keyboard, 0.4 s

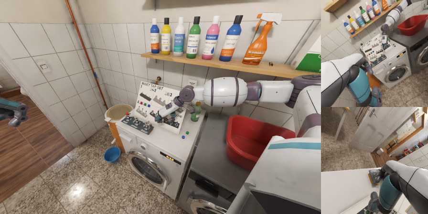R 31 515 522, -4 98 21, -98 0 -18, 19, tips 24 30 134, 25 86 135, 9 54 93. L -427 225 185, 0 100 0, -54 0 -84, 28, tips 24 -24 133, 25 -92 135, 9 -54 93. Base. Head -37 37. Camera 623, 0 60 80, 100 0 0

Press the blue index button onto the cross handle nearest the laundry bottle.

R> d86 f39 s32 i1 e1 x1
